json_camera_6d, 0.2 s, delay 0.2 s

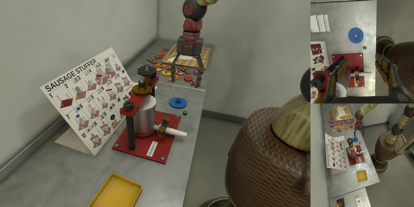R 129 -98 781, -2 81 58, 95 20 -25, 90. Camera 560, 2 -81 -58
{"arm": {"position": [0.129, -0.098, 0.781], "rotation": [0.318, -0.545, 0.776, 0.948, 0.199, -0.249], "gripper": 0.090}}

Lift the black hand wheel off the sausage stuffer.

{"arm": {"position": [0.079, -0.156, 0.716], "rotation": [0.310, -0.540, 0.782, 0.951, 0.191, -0.244], "gripper": 0.090}}
